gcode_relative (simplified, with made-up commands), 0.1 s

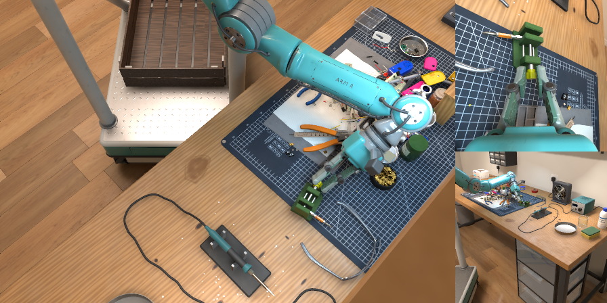R 790 449 32, 39 -68 -62, -47 -72 51, 16. Camera 1132 248 858, -45 -1 -89, -1 100 -1

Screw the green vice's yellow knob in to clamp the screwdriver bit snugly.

G91 G1 X0.0 Y0.0 Z0.0 A0.0 B0.0 C0.0 S10.3
